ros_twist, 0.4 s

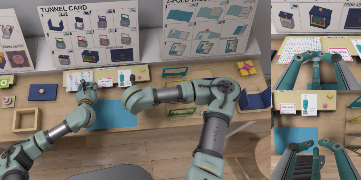R 471 -164 122, 31 -4 -95, -58 -80 -16, 15, tips 0 -15 146, 14 8 147, -14 8 147. L 623 21 52, 82 -10 -56, 17 -89 42, 0, tips 0 9 146, 6 -2 145, -8 -4 146. Base. Camera 127 -97 1081, 38 -8 -92, -21 -98 0

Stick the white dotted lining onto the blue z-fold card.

right_twist: {linear: {x: -0.066, y: -0.034, z: -0.023}, angular: {x: 0.00, y: 0.00, z: 0.00}}
right_gripper: {position: 0.001}
right_thumb: {thumb_x: 0.000, thumb_y: 0.004, thumb_z: 0.001}
right_index: {index_x: -0.004, index_y: -0.005, index_z: 0.000}
right_middle: {middle_x: 0.004, middle_y: -0.005, middle_z: 0.000}
left_twist: {linear: {x: 0.003, y: 0.040, z: 0.099}, angular: {x: 0.00, y: 0.00, z: 0.00}}
left_gripper: {position: 0.000}
left_thumb: {thumb_x: 0.000, thumb_y: 0.000, thumb_z: 0.000}
left_index: {index_x: 0.000, index_y: 0.000, index_z: 0.000}
left_middle: {middle_x: 0.000, middle_y: 0.000, middle_z: 0.000}
cmd_vel: {linear: {x: 0.000, y: 0.000}, angular: {z: 0.000}}
